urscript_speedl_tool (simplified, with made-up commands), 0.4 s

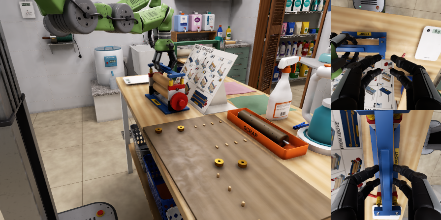R -6 265 1097, 0 100 1, -91 0 -41, 26, tips 19 -20 146, 18 21 146, -18 21 147, -18 -20 146. L -51 164 1229, 1 100 -1, -41 1 91, 19, tips 18 18 146, 18 -18 147, -18 -18 147, -18 18 147. Base. Camera 443, -1 40 91, 100 1 0

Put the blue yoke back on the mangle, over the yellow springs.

right: speedl(in_tool([-0.001, 0.000, 0.000, 0.00, 0.00, 0.00]), a=5)
right: rq_move(190)
right: set_thumb([0.000, -0.008, 0.000])
right: set_index([0.000, 0.010, 0.002])
right: set_middle([0.000, 0.010, 0.001])
right: set_ring([0.000, -0.012, 0.000])
left: speedl(in_tool([0.000, 0.000, 0.000, 0.00, 0.00, 0.00]), a=5)
left: rq_move(215)
left: set_thumb([0.000, 0.000, 0.000])
left: set_index([0.000, 0.000, 0.000])
left: set_middle([0.000, 0.000, 0.000])
left: set_ring([0.000, 0.000, 0.000])
set_base([0.000, 0.000, 0.000])
